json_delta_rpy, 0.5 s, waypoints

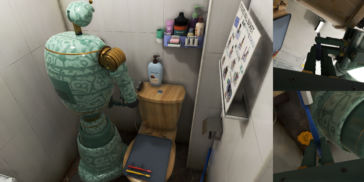R 271 -78 216, -28 12 -95, -95 -15 26, 11. L 262 -32 215, 17 -99 1, 26 5 96, 11. Base. Camera -608 -885 1228, 64 49 -60, 56 -83 -7

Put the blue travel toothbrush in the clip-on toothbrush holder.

{"right": {"position": {"x": -0.6, "y": 0.1, "z": 0.7}, "rotation": {"roll": 0.0, "pitch": 0.0, "yaw": -0.1}, "grip": 0.00}, "left": {"position": {"x": 0.7, "y": 0.3, "z": -0.2}, "rotation": {"roll": 0.0, "pitch": -0.1, "yaw": 0.1}, "grip": 0.37}, "base": {"forward": 0.3, "left": 0.1, "turn_left": 0.0}}
